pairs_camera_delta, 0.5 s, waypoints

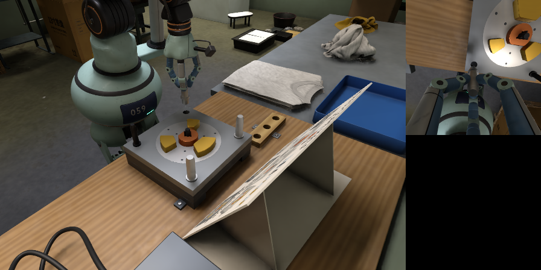R -55 -147 777, 3 78 62, -87 33 -37, 13, tips 0 -15 145, 12 7 146, -13 8 145. Base. Camera 533, -3 -78 -62

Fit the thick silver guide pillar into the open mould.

position x=+1 y=+17 z=+10 rotation rx=+0.0 ry=-0.1 rz=+0.1 grip=+1 thumb thumb_x=+0 thumb_y=+23 thumb_z=-15 index index_x=-29 index_y=-17 index_z=-23 middle middle_x=+28 middle_y=-17 middle_z=-22 | base forward=+0 left=+0 turn_left=+0.0
